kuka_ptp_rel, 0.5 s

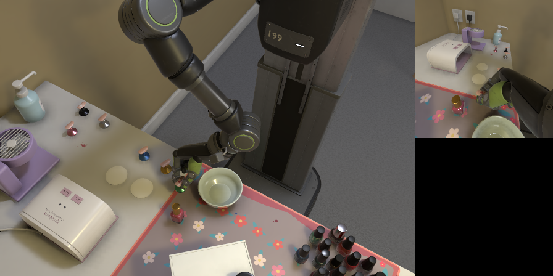R joints 98 14 40 114 61 85 40, 402 -101 74, 57 2 -82, -12 -99 -11, 2, tips 16 37 114, 20 62 112, 7 50 66, -12 46 59, -26 44 54. Torso joints 821. Camera 754 191 876, -50 -31 -81, -52 85 0

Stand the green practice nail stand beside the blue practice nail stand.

PTP_REL {A1 1.50, A2 1.82, A3 -0.85, A4 2.26, A5 -0.48, A6 -0.20, A7 0.26}
GRIP(0.2)
SET_thumb({thumb_x -0.1, thumb_y 1.3, thumb_z 0.2})
SET_index({index_x -0.7, index_y 1.1, index_z 0.6})
